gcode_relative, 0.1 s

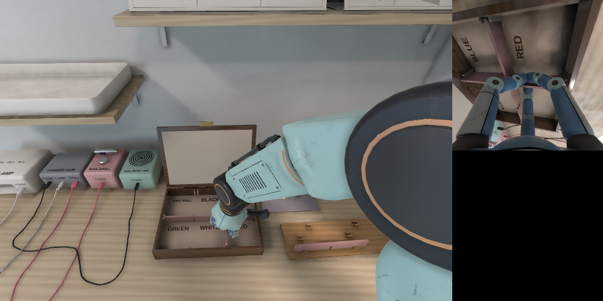R 418 148 823, 22 5 -97, -73 67 -13, 1, tips 0 -8 145, 6 0 145, -8 6 147. Base. Head -8 40. Camera 68 198 1407, 76 -11 -64, -14 -99 0

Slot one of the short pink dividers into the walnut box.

G91 G1 X-0.1 Y0.0 Z-2.7 A0.0 B0.0 C0.0 S11.6
